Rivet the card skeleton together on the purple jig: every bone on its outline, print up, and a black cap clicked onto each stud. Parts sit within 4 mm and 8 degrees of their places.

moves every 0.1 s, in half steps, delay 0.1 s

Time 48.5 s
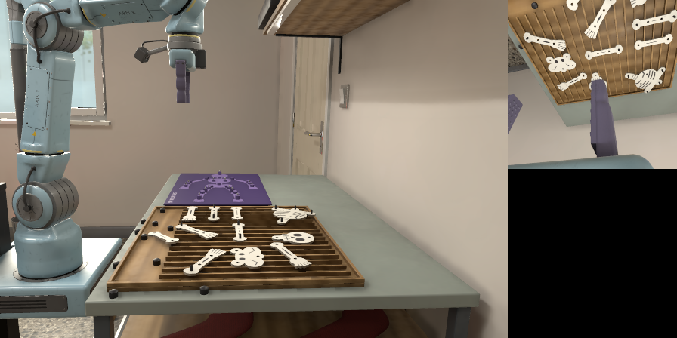C510 R467503455500600500492500600072e389463478

hold
B500505500
B500517500
B500532500
B500545500
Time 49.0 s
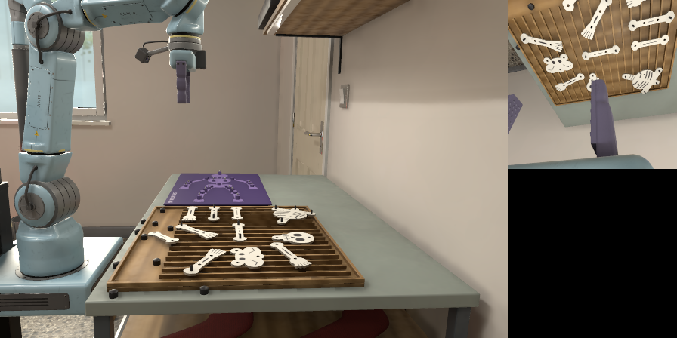C510 R466503459500600500492500600072e388463480

B500551500
B500551499
B500545499
B500533500
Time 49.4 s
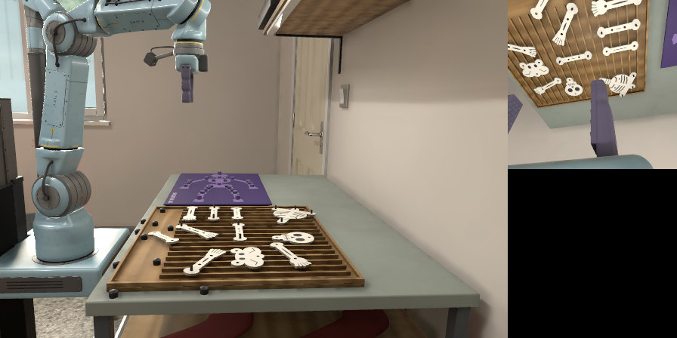C510 R464503481500600500492500600072e387463501

B500517500
hold
hold
hold
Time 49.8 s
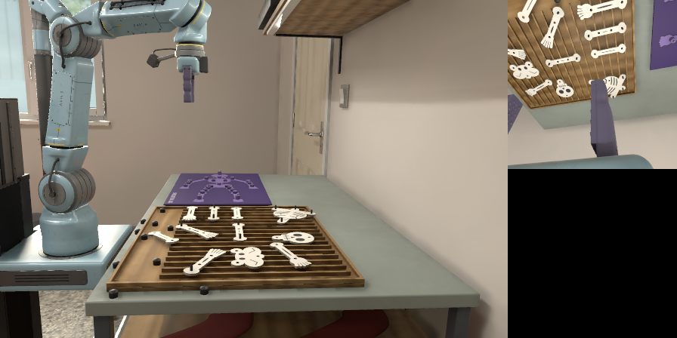C510 R464503487500600500492500600072e386463510

hold
hold
R506512492500500500461
R516526482500496500500
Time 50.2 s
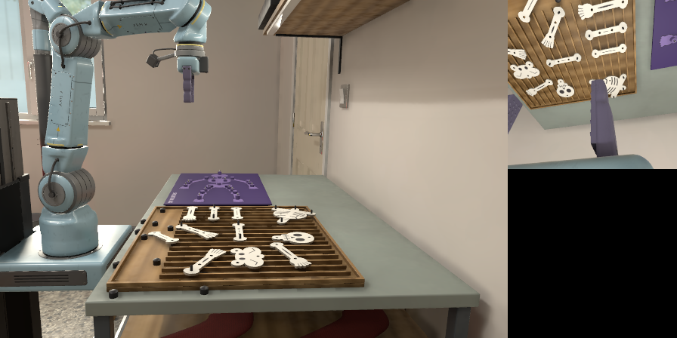C510 R464503487500600500492500600072e386463510

R529546469500482500500
R536560459500462500500
R542572452500446500500
R546578447500434500500
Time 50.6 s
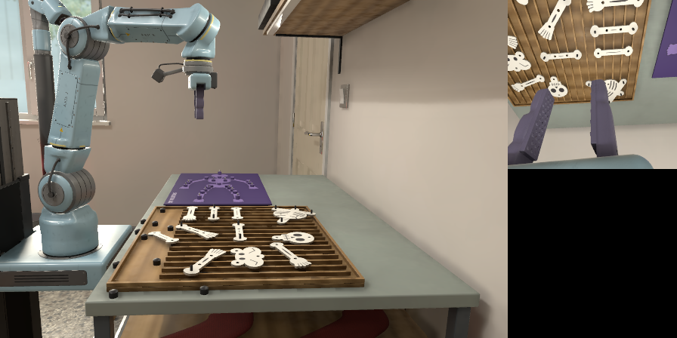C510 R471514479500600500472500596033e392464508

R546578447500430500500
R544574448498428499500
R543574450500426497500
R542574452501426498500
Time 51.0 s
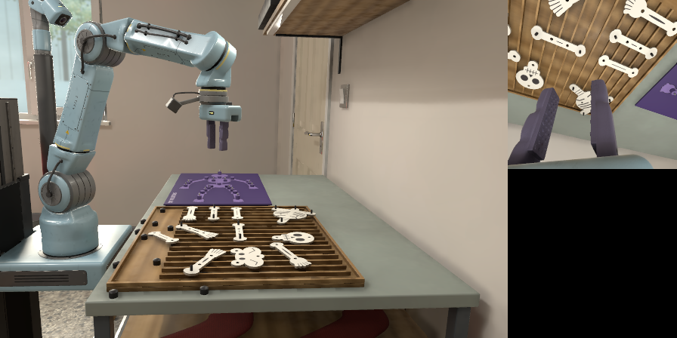C510 R480530468500600500428500569033e405468503

R542578452500428500500
R541580456498430499500
R537586458498430499500
R532588461500436500500
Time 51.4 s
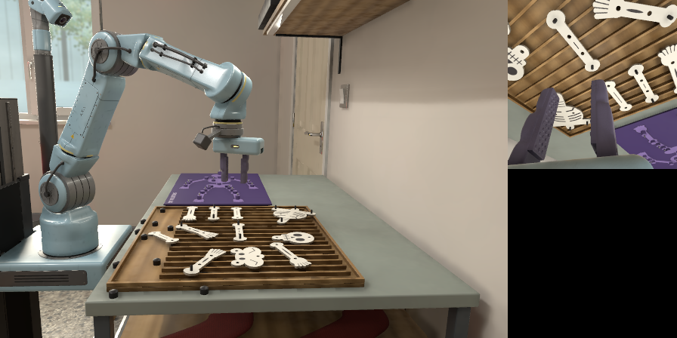C510 R489548458500600500403500523033e417474494

R522576474500454500500
R512556487500472497500
R505528496500486497500
R501508498500496500500
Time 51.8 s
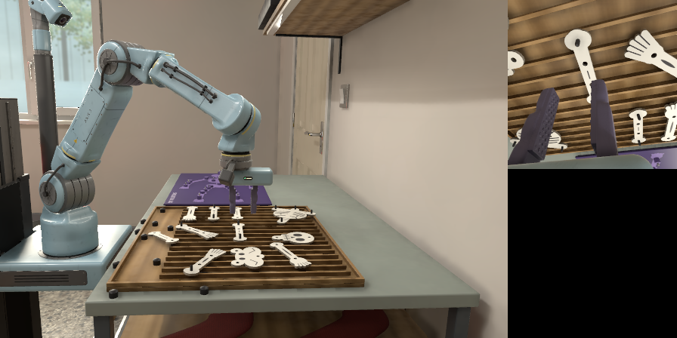C510 R493562454500600500400500492033e424481487

hold
hold
R498516513500502500494
R496532525
R497540528
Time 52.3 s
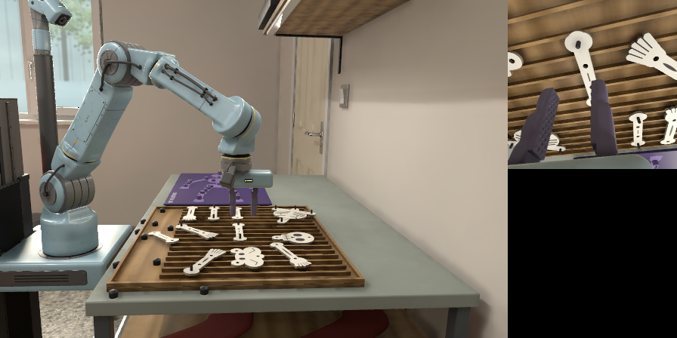C510 R493564454500600500400500492032e425481487

R497540520
R498534513
R499524504
R500516500
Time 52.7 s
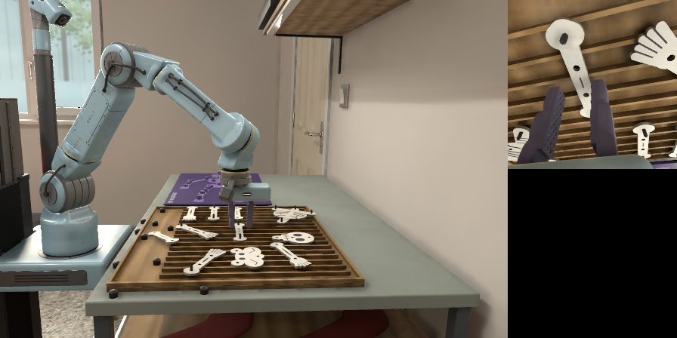C510 R493572459500600500400500492027e426482488

R500512500
hold
R500502500
hold
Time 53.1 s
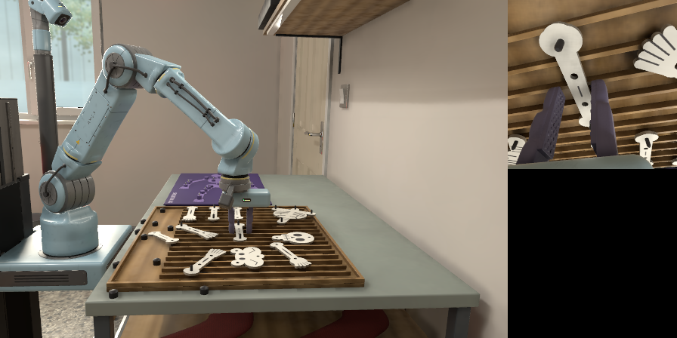C510 R492575459500600500400500492027e427482487

hold
R500500500500500500486
hold
hold
hold
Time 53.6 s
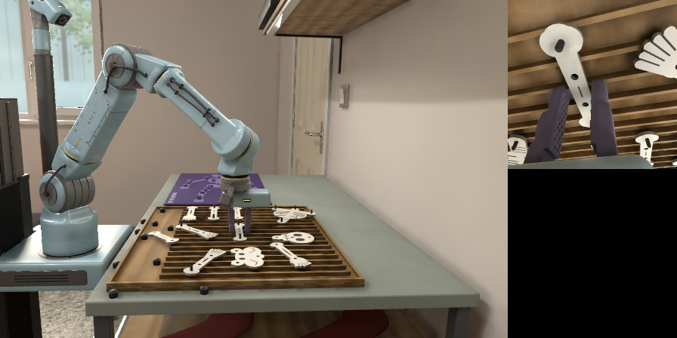C510 R493575459500600500400500492017e427482487

R500492500500500500496
R499478502
R498462513
R498452536500498500500
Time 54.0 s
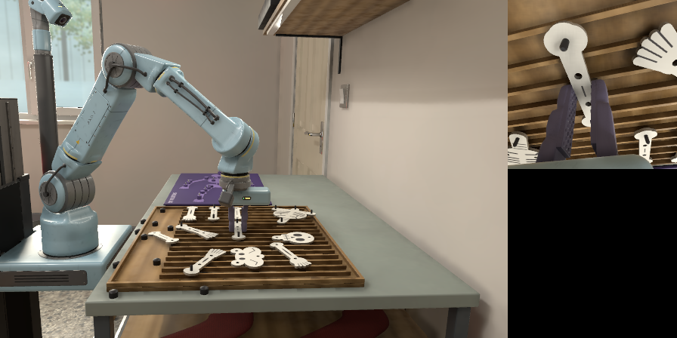C510 R492573459500600500400500492015e426482488

R493452568500494500500
R491462601500492500500
R489478620500492500500
R490492626500492500500
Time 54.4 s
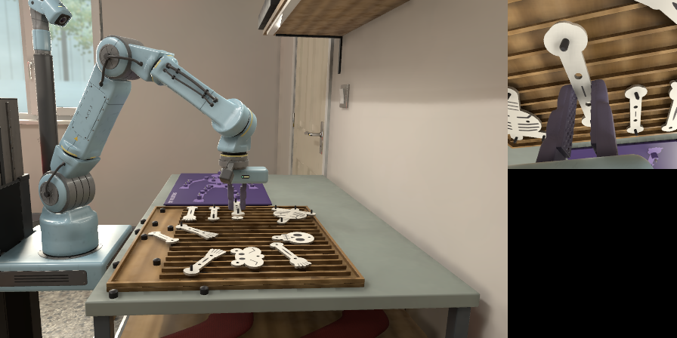C510 R491563473500600500401500489015e420476495

R489496627500490500500
R489498627500490500500
R490500626500490500500
R490502626502490501500
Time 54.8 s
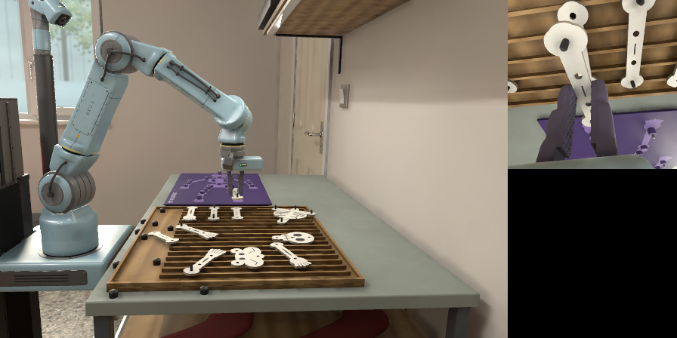C510 R489562500500600500402500482015e416472506

R489500627502490501500
R489500627500492500500
R487500629500492500500
R490500626500490500500
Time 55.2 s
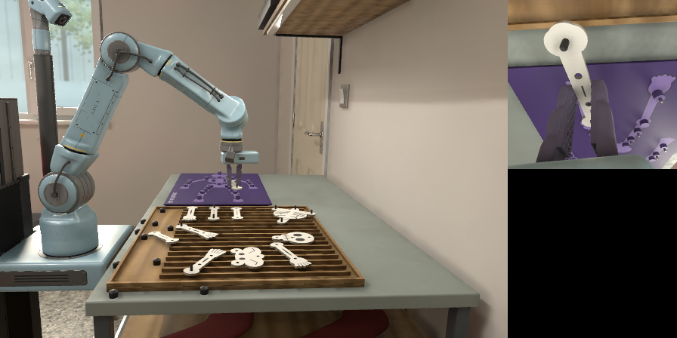C510 R486562528500600500403500475015e415472514

R490500626500490500500
R489504627500492500500
R490510616500492500500
R493516595501494498500
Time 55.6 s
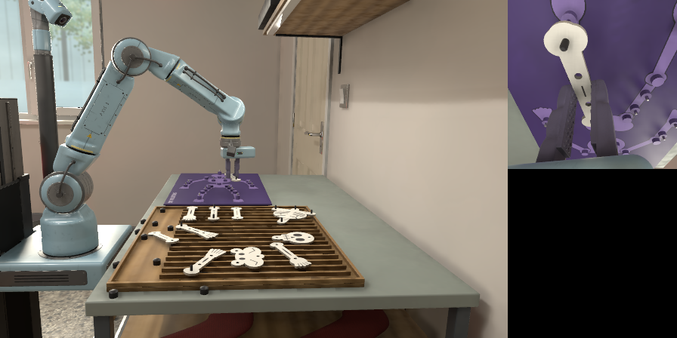C510 R483562556500600499405500468015e418474524

R495524566503496500500
R497528538
R499524514500498500500
R500512503
